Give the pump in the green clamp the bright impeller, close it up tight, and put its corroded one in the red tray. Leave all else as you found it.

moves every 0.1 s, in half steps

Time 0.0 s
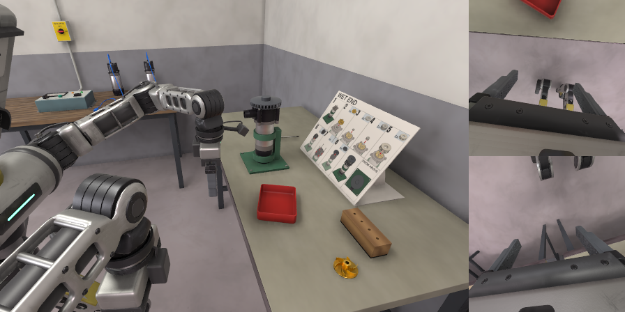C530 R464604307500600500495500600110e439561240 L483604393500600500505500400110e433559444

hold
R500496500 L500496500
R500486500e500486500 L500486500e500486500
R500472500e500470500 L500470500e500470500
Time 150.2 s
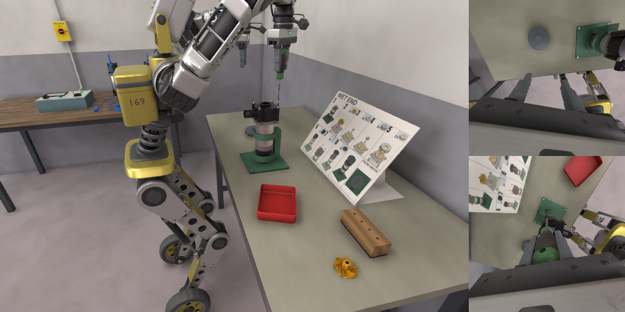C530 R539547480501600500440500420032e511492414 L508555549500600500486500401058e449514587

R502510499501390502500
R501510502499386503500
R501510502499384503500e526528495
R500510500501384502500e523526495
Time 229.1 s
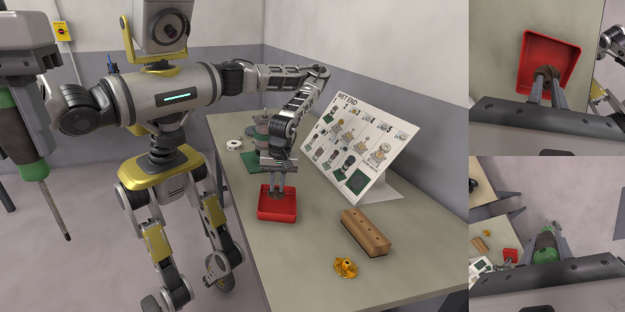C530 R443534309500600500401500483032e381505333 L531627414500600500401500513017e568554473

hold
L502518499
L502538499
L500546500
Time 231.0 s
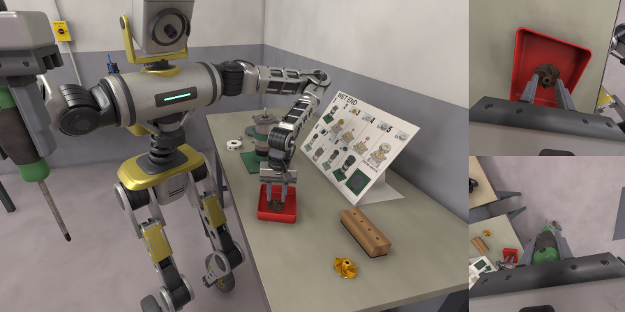C530 R443534309500600500401500483032e380506333 L531635413500600500401500513034e568558471

L507442486
L517448470
L534458442e507474460
L548468419
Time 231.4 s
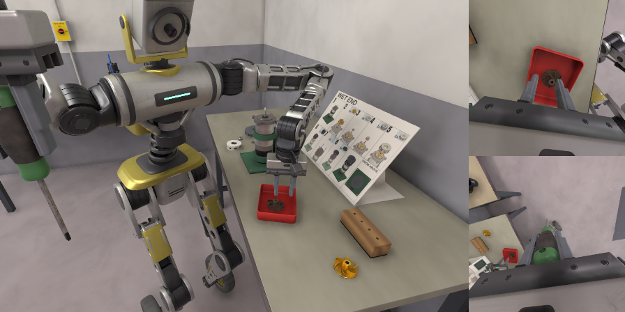C530 R443534309500600500401500483032e380505333 L536625404500600500401500513034e569553468

L555480405
L557490401
L557494401
L557498401
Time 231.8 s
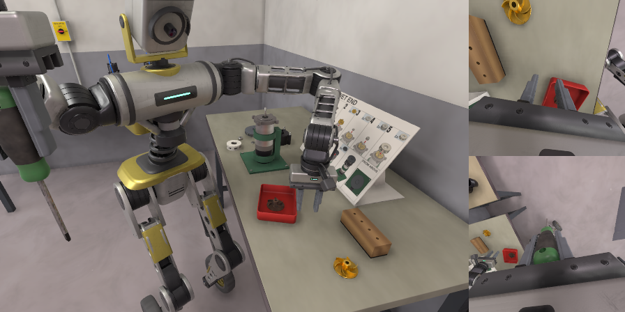C530 R443534309500600500401500483032e380505333 L549622382499600500401499513034e569552452

L557504401e488504419
L557506401e482502414
L557510404
L552518411
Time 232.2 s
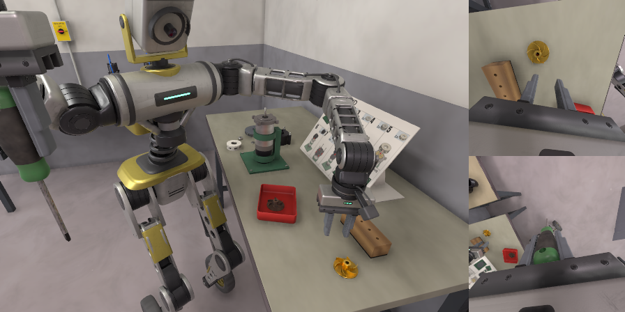C530 R443534309500600500401500483032e380505333 L561624361499600501401499513034e566553434

L538528437
L524530463
L512520482
hold
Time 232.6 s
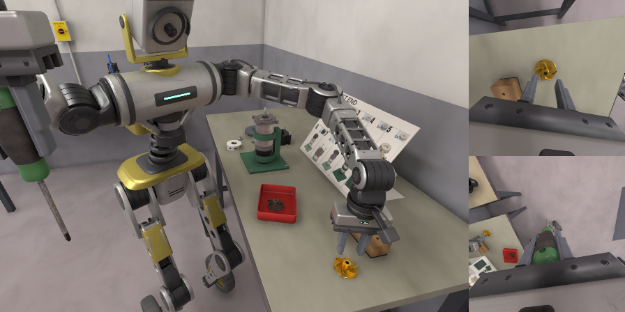C530 R443534309500600500401500483032e380505333 L565629354499600500401499513034e561557424

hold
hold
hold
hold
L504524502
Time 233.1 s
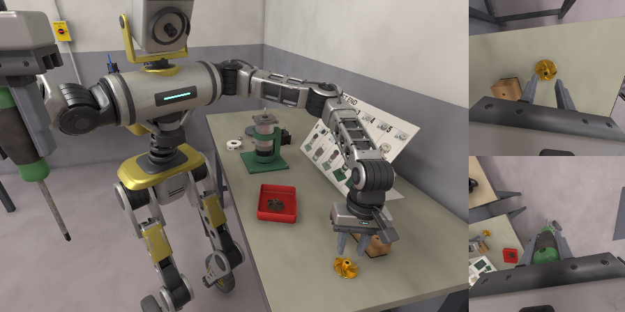C530 R443534309500600500401500483032e380505333 L565629354500600500401500513034e561557424

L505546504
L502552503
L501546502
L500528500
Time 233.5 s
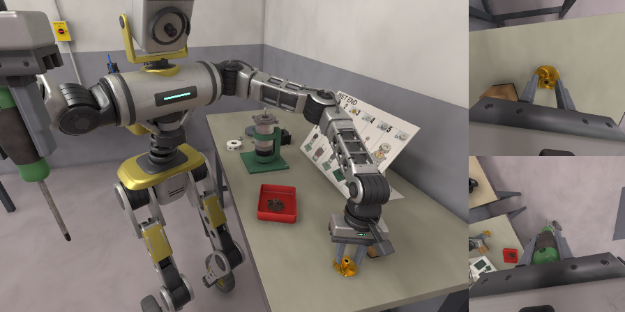C530 R443534309500600500401500483032e380505333 L566639354500600500401500513034e560563423

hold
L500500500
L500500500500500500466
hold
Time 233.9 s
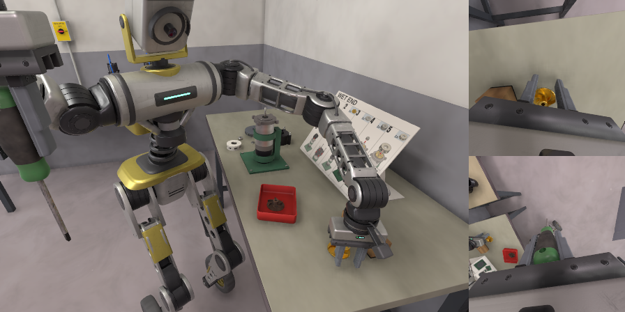C530 R443534309500600500401500483032e380505333 L566640354500600500401500513033e559563423

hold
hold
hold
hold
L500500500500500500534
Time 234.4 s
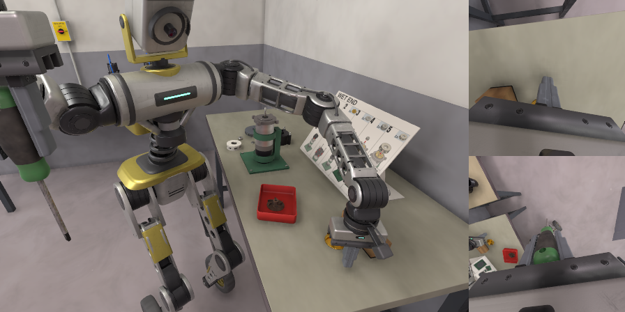C530 R443534309500600500401500483032e380505333 L566640354500600500401500513000e559563423

hold
hold
hold
L500488500e503486501
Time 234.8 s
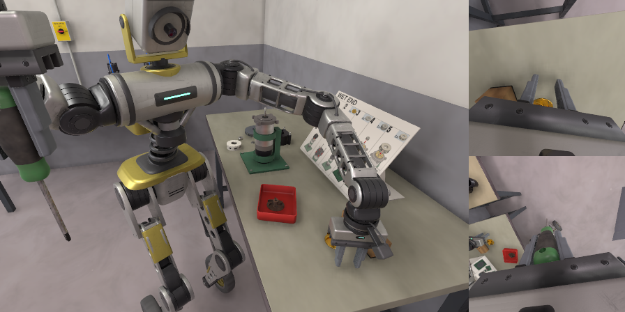C530 R443534309500600500401500483032e380505333 L566640354500600500401500513034e559563423

L500466500
L500450500
L500450500
L500462500
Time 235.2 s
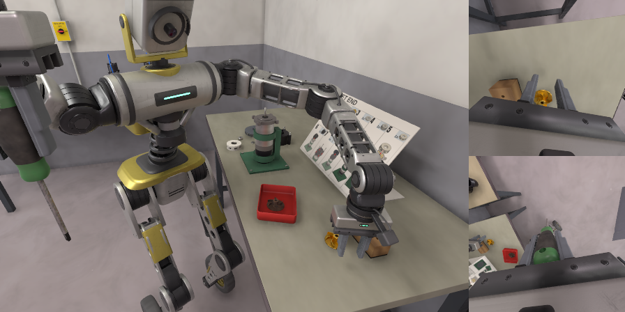C530 R443534309500600500401500483032e380505333 L566630354500600500401500513034e561558424

L500482500
hold
hold
hold
L500502526
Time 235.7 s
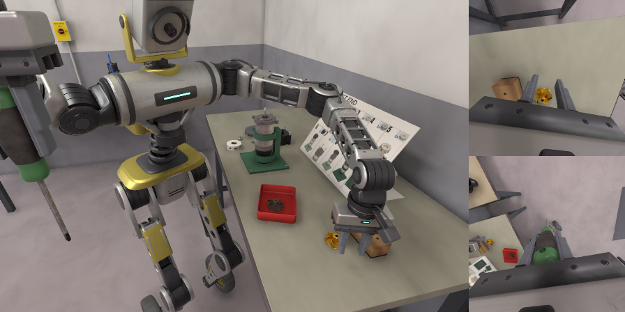C530 R443534309500600500401500483032e380505333 L566629354500600500401500513034e561557424

L501502554
L506500572
L504500576
L502500570e519490566
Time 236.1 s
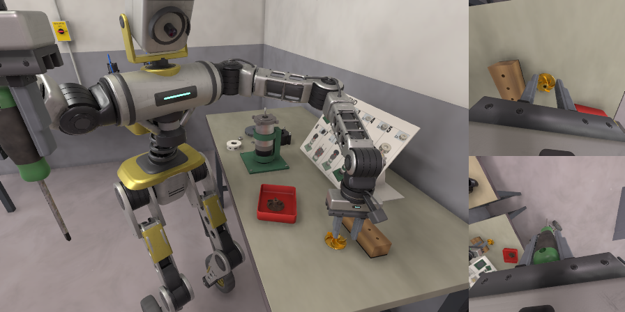C530 R443534309500600500401500483032e380505333 L567629368500600500401500513034e567556438

L503500556e513486549
L502500529e506494527
hold
L498500501
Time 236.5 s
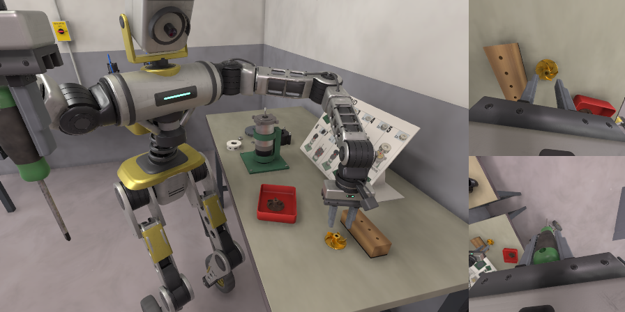C530 R443534309500600500401500483032e380505333 L567629376500600500401500513034e568554445

hold
L500504500
L502524499
L500544500
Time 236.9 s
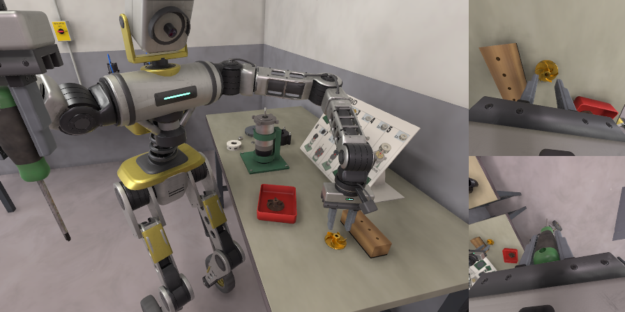C530 R443534309500600500401500483032e380505333 L567632376500600500401500513034e568556445

L501550502
L501546502
L500528500
hold
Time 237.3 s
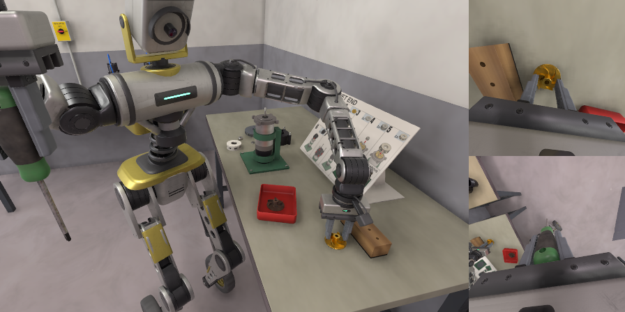C530 R443534309500600500401500483032e380505333 L567640376500600500401500513034e567560443

hold
L500500500500500500466
hold
hold
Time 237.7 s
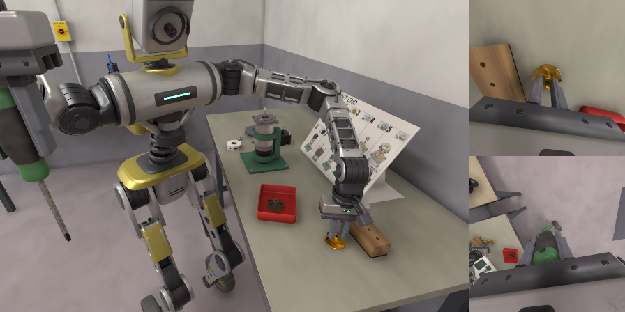C530 R443534309500600500401500483032e380505333 L567640376500600500401500513017e567560443

hold
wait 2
L500470500
L500436500
L500404500e508450516
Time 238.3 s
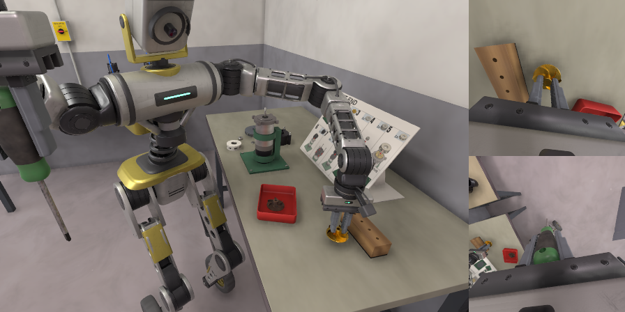C530 R443534309500600500401500483032e380505333 L567631376500600500401500513017e568557445

L500386500
L497376499
L494376499
L491376497
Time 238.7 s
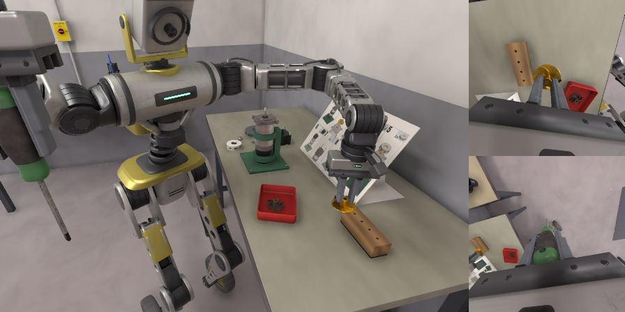C530 R443534309500600500401500483032e380505333 L567604376500600500401500512017e569546448

L482376495500498500500e496448493
L470380491e492444488
L456386488500498500500
L438400481500496500500
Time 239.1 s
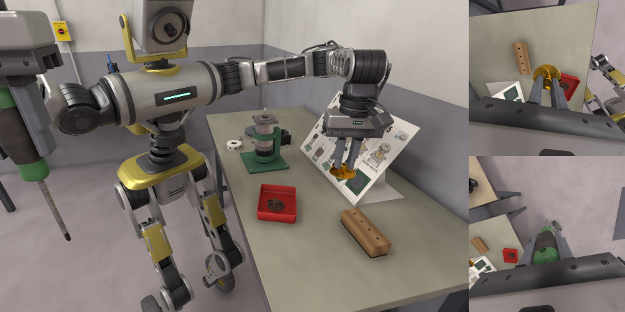C530 R443534309500600500401500483032e380505333 L559578373500600500401500511017e567535445

L420416476500494500500
L402442470500494500500
L388468467501492502500e474468441
L383488466501492502500e469470437
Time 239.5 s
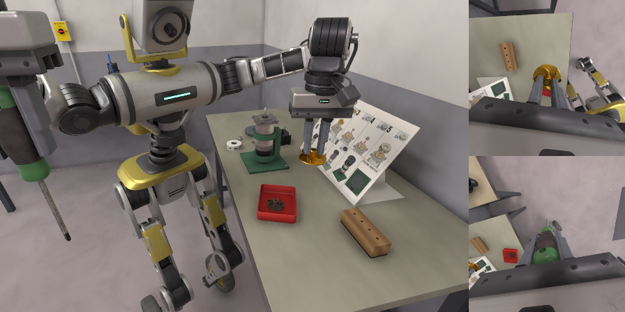C530 R443534309500600500401500483032e380505333 L536568367500600500400500505017e563527434

L382496464500492500500
L382500464500492500500
L388500467498492501500
L409500473498494501500
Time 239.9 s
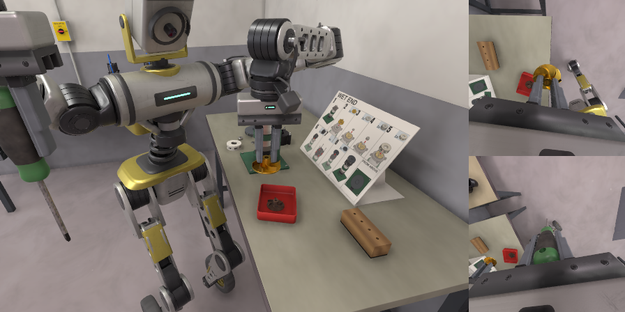C530 R443534309500600500401500483032e380505333 L512567359501600500400501499017e554523419

L435500480499496503500
L467500490
L491500497
L500498500500500500500
hold
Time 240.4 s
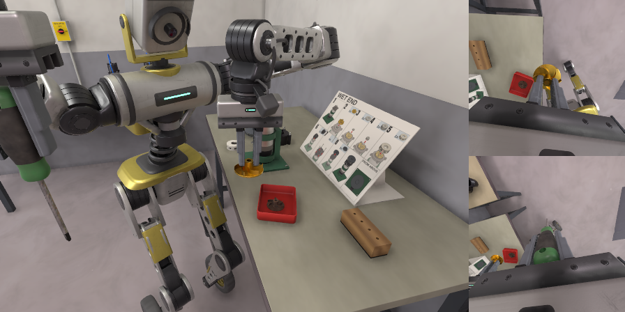C530 R443534309500600500401500483032e380505333 L505567357500600500400500498017e550522413

B499500501
B495500507
B488500519
B480499532
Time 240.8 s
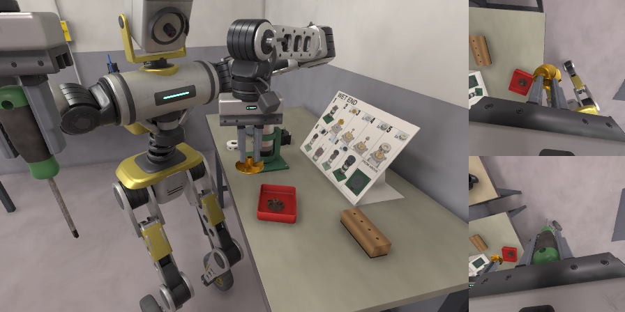C530 R446535312500600500402500479032e381505333 L506568362500600500400500494017e548522418

B473499545
R501498502 L499500503 B466498555
L502500503 B461498563
B457497569
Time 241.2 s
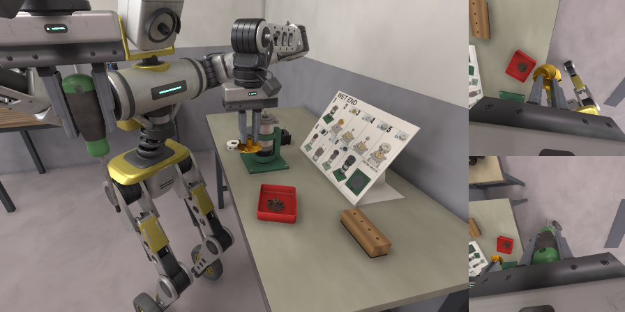C530 R456534325500600500407500462032e389505334 L507568385500600500403500477017e540522445

B455497573
R500500500 B455497574
B456497572
B459497568
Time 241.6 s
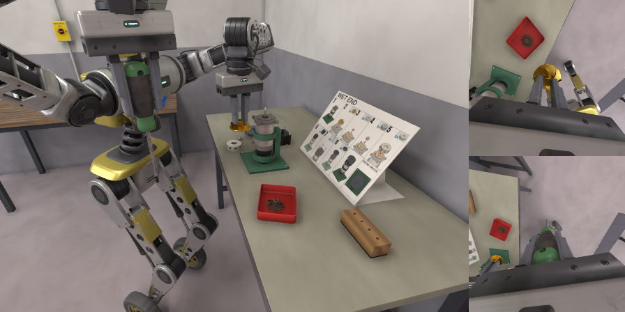C530 R465534344499600500418500443032e397505338 L501568414500600500410500456017e520522480

B463498562
B468498553
B474499542
R499500498 B482500529
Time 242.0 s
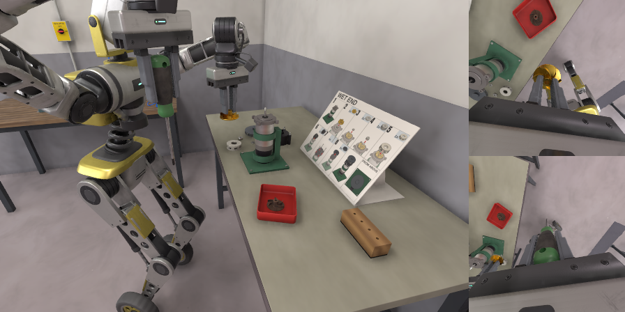C530 R469534358500600500428500431032e403505342 L493567433500600500418500443017e501522502

R499500498 L501500497 B490500516
R501500497 L501500497 B499500508
B507500513
L502500499 B515500527
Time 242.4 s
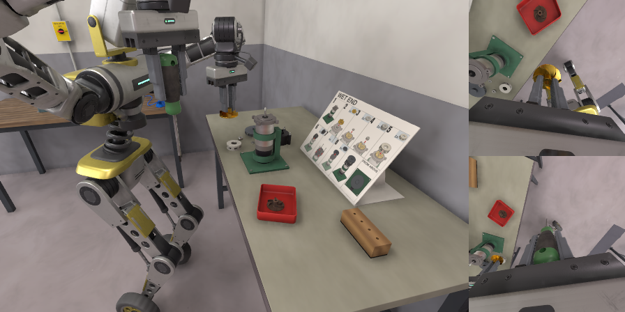C530 R473534360500600500431500428032e407505342 L495567436500600500420500439017e497522507

B522501543
R504500502 Le497492502 B529502556
B533502564
R502500503 B535502568
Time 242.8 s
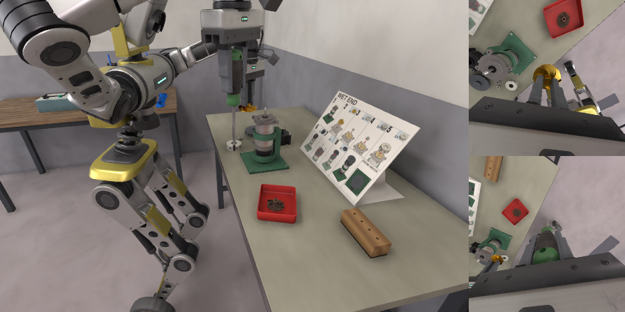C530 R503534373500600500444500417032e437505343 L511568451500600500432500426017e500521519

L501500502 B535502569
L499498503 B533502566
B530502559
L497498499 B525502549
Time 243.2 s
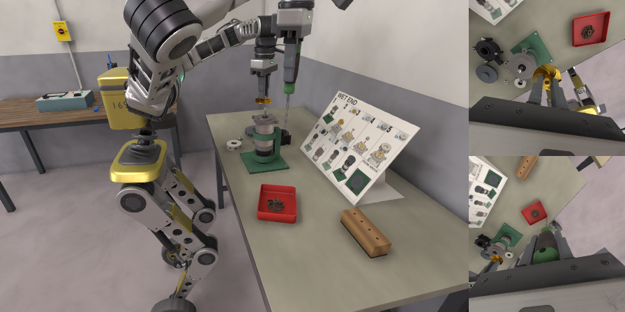C530 R529534390499600500459500409032e475505350 L523568468500600500446500416017e501521536

B518501536
B510500521
R495498496 L498498497
hold
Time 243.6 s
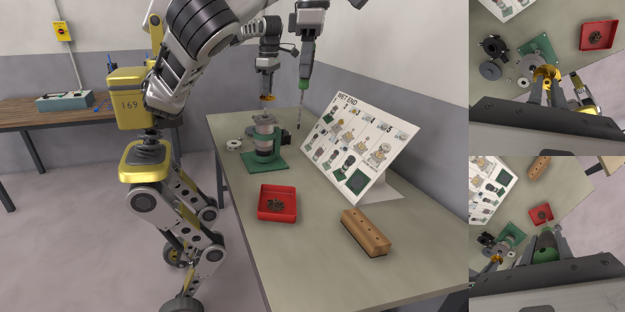C530 R539534398500600500466500406032e488505355 L528567475500600500452500412017e500521542

R498500497
hold
hold
hold
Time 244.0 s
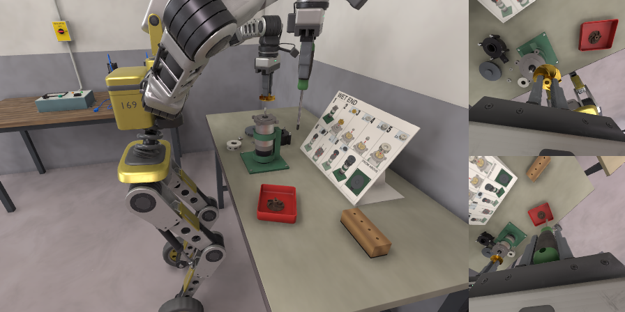C530 R538534397500600500466500406032e487505354 L527567475500600500452500412017e500521541

L501492523
L500486545
L501488549
L502500539
